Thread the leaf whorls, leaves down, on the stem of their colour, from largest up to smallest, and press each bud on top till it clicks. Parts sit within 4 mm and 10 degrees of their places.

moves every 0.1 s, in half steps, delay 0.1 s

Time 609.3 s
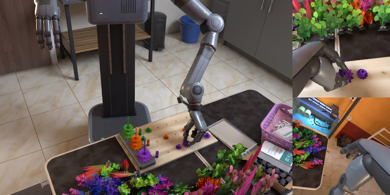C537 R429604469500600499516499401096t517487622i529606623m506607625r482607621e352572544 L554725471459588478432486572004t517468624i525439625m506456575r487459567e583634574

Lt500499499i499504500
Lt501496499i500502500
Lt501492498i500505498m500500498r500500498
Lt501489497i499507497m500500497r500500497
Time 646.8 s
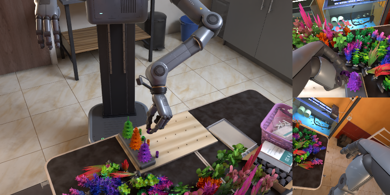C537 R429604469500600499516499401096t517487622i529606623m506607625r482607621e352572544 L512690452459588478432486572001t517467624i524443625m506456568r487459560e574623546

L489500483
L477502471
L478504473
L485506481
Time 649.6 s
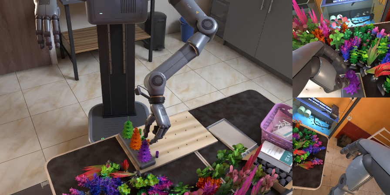C537 R429604469500600499516499401096t517487622i529606623m506607625r482607621e352572544 L511699449459588478432486572011t516473624i525435625m506456573r487460565e570627544

L508546573e523516542
L492558573e510524535
L487560567e502530533
L488556552e497528527
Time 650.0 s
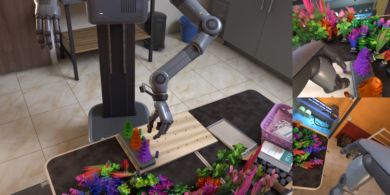C537 R429604469500600499516499401096t517487622i529606623m506607625r482607621e352572544 L514707464459588478432486572012t516474624i525434625m506456575r487460566e576630553

L492544534
L496528518
L501512506
L500502500
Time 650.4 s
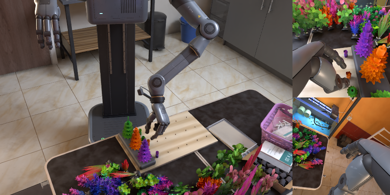C537 R429604469500600499516499401096t517487622i529606623m506607625r482607621e352572544 L512717473459588478432486572012t516474624i525434625m506456575r487460566e575635558

hold
hold
L497506490
L495516482
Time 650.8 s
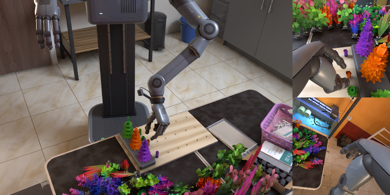C537 R429604469500600499516499401096t517487622i529606623m506607625r482607621e352572544 L512717472459588478432486572012t516474624i525434625m506456575r487460566e575635558

L494526485
L496532493
L499532498
L500526500t500495500i499505500
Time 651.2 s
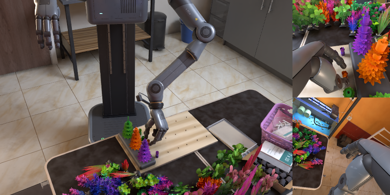C537 R429604469500600499516499401096t517487622i529606623m506607625r482607621e352572544 L511723470459588478432486572012t516474624i525434625m506456575r487460566e571638556

L500514500t500493500i499507500
L500506500i499507499
Lt500494499i499508499
Lt500494500i499506500
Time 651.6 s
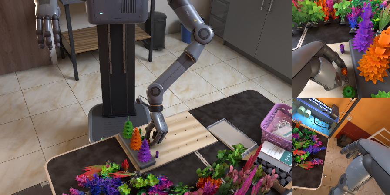C537 R429604469500600499516499401096t517487622i529606623m506607625r482607621e352572544 L511726470459588478432486572002t516467624i525441625m506456575r487460566e569640557

Lt501497499i500502499
Lt501494498i499505497m500500498r500500499
L500498500t502492497i500508496m500500497r500500497
L500488500m500500497e507490496
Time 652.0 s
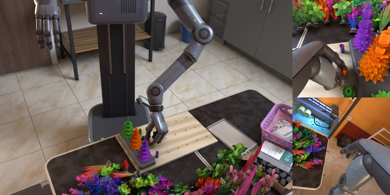C537 R429604469500600499516499401096t517487622i529606623m506607625r482607621e352572544 L511726470459588478432486572000t516466624i524443625m506456574r487460566e569640557

L500472500m500500497r500500497e513482495
L500454500m500500497r500500497e519476497
L497438499m500500497e523472496
L490420494m500500497r500500497e525466491
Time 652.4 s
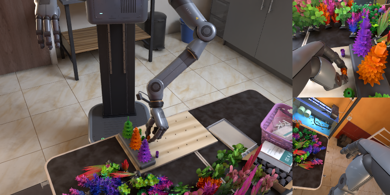C537 R429604469500600499516499401096t517487622i529606623m506607625r482607621e352572544 L511719470459588478431486571000t516466623i524443625m506456570r487460562e572637556

L485404490e522462486
L480400488m500500497r500499497e515460482
L477406487e509464479
L476430486m500500497r500499498e500476479
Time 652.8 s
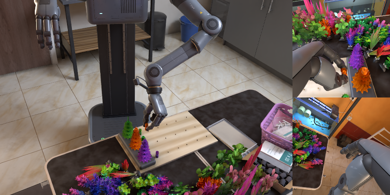C537 R429604469500600499516499401096t517487622i529606623m506607625r482607621e352572544 L508699468459588478432486572000t516466623i524443625m506456566r487459558e576629554

L477458487e494488481
L484480493
Lm500499499r500499499
hold
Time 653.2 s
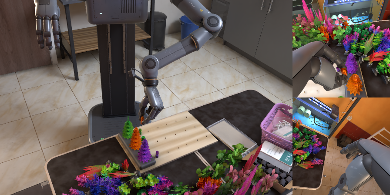C537 R429604469500600499516499401096t517487622i529606623m506607625r482607621e352572544 L504691466459588478432486572000t516466623i524443625m506456564r487459557e576626550

hold
L484502491
L470502482
L470504482
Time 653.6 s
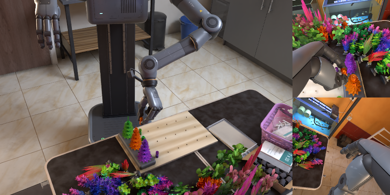C537 R429604469500600499516499401096t517487622i529606623m506607625r482607621e352572544 L502691465459588478432486572000t516466623i524443625m506455563r486458556e575626549

L478506489
L489510497
L498510501
L501512502
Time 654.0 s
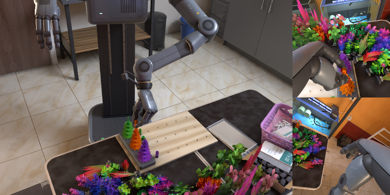C537 R429604469500600499516499401096t517487622i529606623m506607625r482607621e352572544 L498692463459588478432486572000t516466623i524443625m506455563r486458556e570629546

L500512500
hold
hold
hold
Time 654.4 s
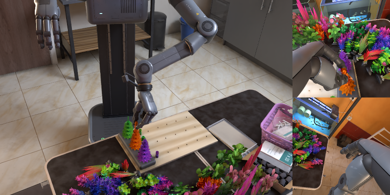C537 R429604469500600499516499401096t517487622i529606623m506607625r482607621e352572544 L498694463459588478432486572000t516466623i524443625m506455563r486458556e570630546

L500502500t502488496i499512495r500500501
Lt503484495i499516494
L500506500i499517493
L500508500t504484495r500499500
L501510502
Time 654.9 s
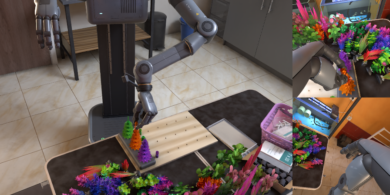C537 R429604469500600499516499401096t517487622i529606623m506607625r482607621e352572544 L498695463459588478432486572000t515465623i524444625m506455563r487458557e570630546

L501512502r500500499
L501514502
L501514502
hold
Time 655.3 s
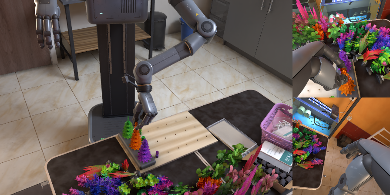C537 R429604469500600499516499401096t517487622i529606623m506607625r482607621e352572544 L498696462459588477432486572000t515465623i524444624m506455563r486457556e570631546

hold
L501506502
L501502502e503494496
L501498502
L501496502
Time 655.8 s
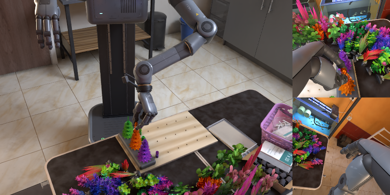C537 R429604469500600499516499401096t517487622i529606623m506607625r482607621e352572544 L498695463459588478432486572000t516465623i524444624m506455563r486457556e570630546

L500496500
L500494500
hold
hold
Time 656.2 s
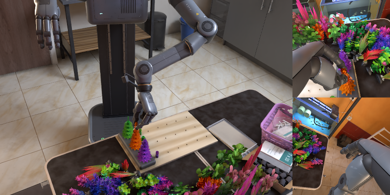C537 R429604469500600499516499401096t517487622i529606623m506607625r482607621e352572544 L498695463459588478432486572000t515465623i524444625m506455563r486457556e570630546

L501498502t504488496i499512495
L501502502t502496499i500504499
Lt500501500i500499500
Lt500501500i500499500
Lt500502500i500499500
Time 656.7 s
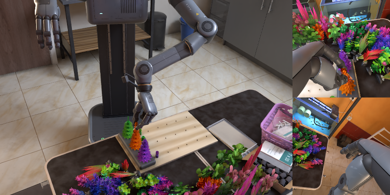C537 R429604469500600499516499401096t517487622i529606623m506607625r482607621e352572544 L498695463459588478432486572001t515466623i524442625m506455563r486457556e570630546

Lt500502500i500498500
Lt500506500i500494500m500500502r500501502
Lt501506500i501492500m500501506r500501505
L500500500i500494500m500502507r500502506
Lt501502500m500501507r500502506
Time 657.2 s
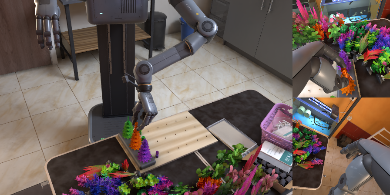C537 R429604469500600499516499401096t517487622i529606623m506607625r482607621e352572544 L498695463459588478432486572010t515472623i525435625m506456567r487459560e570630546

L506498503t501501500m500500505r500501505
L520494512m500499504r500500504
L533500523500508500500t501498500i500503500
L538514532500524500500t501495499i500505499m500500501
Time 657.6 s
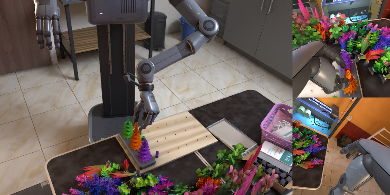C537 R429604469500600499516499401096t517487622i529606623m506607625r482607621e352572544 L501694464459588478432486572012t517473623i525433625m506456574r487460566e572629547

L534532536500534500500t500498500i500502500m500500501e541478537
L521546534500538500500i500502500e530484529
L510558531500538500500t500497500i500504499m500500499r500500499e516496521
L504564528500536500500t500501500i500501500m500499500r500500501
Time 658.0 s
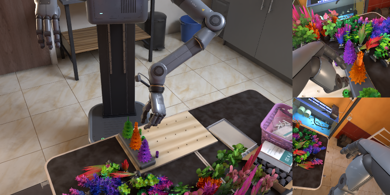C537 R429604469500600499516499401096t517487622i529606623m506607625r482607621e352572544 L506702472455589489452487587008t517471623i525437625m506456575r487460566e579626555

L499562523501536502500t500497499i500503499m500500499r500500499
L497558520501538502500t500500501i500499501m500500501r500500501
L499550514500538500500t500498500i500501500m500501500r500500499
L499538507500536500500t501494499i500505499m500500497r500500498
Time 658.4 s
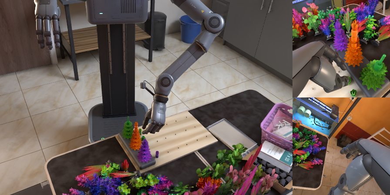C537 R429604469500600499516499401096t517487622i529606623m506607625r482607621e352572544 L506715477453588502478486597005t517469623i525439625m506456575r487460566e580627556

L499522503500528500500t499500500i500499500m500500501r500500501
L500508500500514500500t499502501m500500501r500500501
hold
Lt500501500
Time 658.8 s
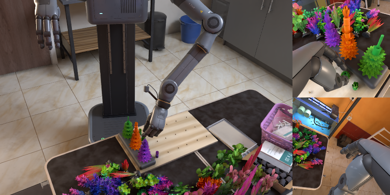C537 R429604469500600499516499401096t517487622i529606623m506607625r482607621e352572544 L506720478454588509494486599004t516468624i525439625m506456575r487460566e578626554

hold
L498508496
L497522490
L499530489
L499524494
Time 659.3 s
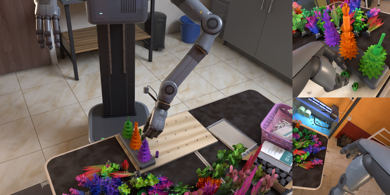C537 R429604469500600499516499401096t517487622i529606623m506607625r482607621e352572544 L506722477454588509494486599005t516469623i525438625m506456575r487460566e577628553

L500516500t500495500i499504500
L500508500
L500504500i499504500
Lt501498499i500501499
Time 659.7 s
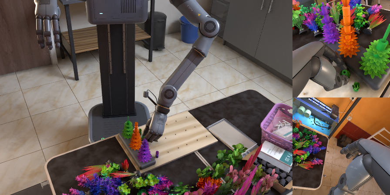C537 R429604469500600499516499401096t517487622i529606623m506607625r482607621e352572544 L506725476454588509494486599002t516467624i525441625m506456575r487460566e575631553

Lt501494498i500505498m500500498r500500499
Lt501492497i499507497m500500497r500500497
Lm500500497
L500494500t501493498m500500497r500500497
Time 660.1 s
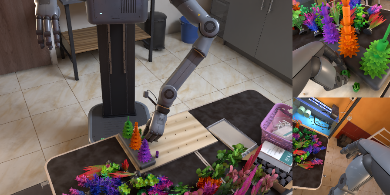C537 R429604469500600499516499401096t517487622i529606623m506607625r482607621e352572544 L506726476454588509494486599000t516466623i525441624m506456573r487460565e575631553

L500482500m500500497r500500497e508482493
L500464500500492500500t502495499i500506498m500500497e515478498
L497452504500476500500t502497499i500503499m500500497r500500497e519486514
L493440508500466500500m500500497r500499498
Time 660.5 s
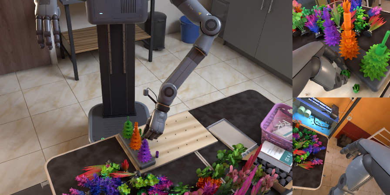C537 R429604469500600499516499401096t517487622i529606623m506607625r482607621e352572544 L506722476454588508491486599000t516465623i525441624m506456569r487460561e577628553

L485430515500464500500t501497499m500500499r500499499
L477422517500464500500i500504499
L474422519500462500500t500496499
L470424521500462500500t500495499i499505498m500500499e499500498
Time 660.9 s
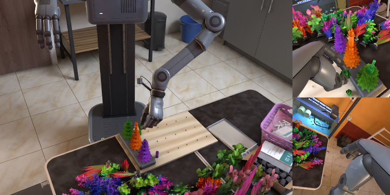C537 R429604469500600499516499401096t517487622i529606623m506607625r482607621e352572544 L503707479453588496466486593001t517466623i525441624m506456567r487459560e581627557

L468430520500464500500t501494499i500506498r500499499e491504489
L466444521500464500500t501493499i499507498m500499498r500499498e481516486
L466464521500464500500m500499498r500499498e471530484
L475480514500472500500m500499498r500499498e472528486
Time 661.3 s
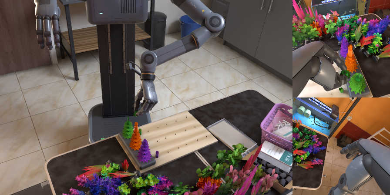C537 R429604469500600499516499401096t517487622i529606623m506607625r482607621e352572544 L497692483456588483442486580000t516465623i525441625m506456566r487458559e579628556

L488492507500486500500m500500498e484514493
Lt502495498
Lt502497499i500504499m500500501r500501501
L500502500m500500503r500501502
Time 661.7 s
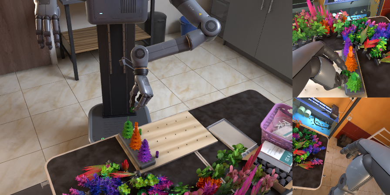C537 R429604469500600499516499401096t517487622i529606623m506607625r482607621e352572544 L494690484459588478432486572000t516465623i525441625m506455564r486457557e576632555

Lt501497499i500503499r500501503
L498500496m500501503
L488500486
L478502473
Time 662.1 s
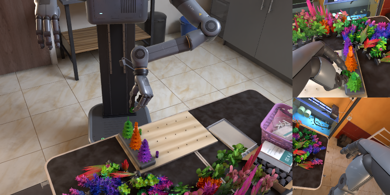C537 R429604469500600499516499401096t517487622i529606623m506607625r482607621e352572544 L494690484459588478432486572001t517466623i525441625m506456567r487458560e575632555

L479506475
L486506483
L493508492
L498510496
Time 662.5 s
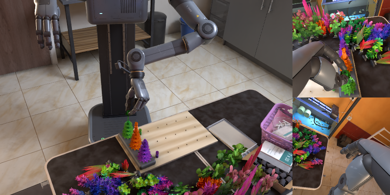C537 R429604469500600499516499401096t517487622i529606623m506607625r482607621e352572544 L490691480459588478432486572001t517466623i525441625m506456568r487458560e571633551

L498512501
L500512500
hold
hold
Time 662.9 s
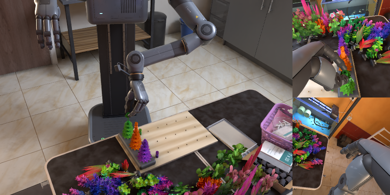C537 R429604469500600499516499401096t517487622i529606623m506607625r482607621e352572544 L489693479459588478432486572001t517466623i525441625m506456568r487458560e570635551

L501500502
hold
hold
hold
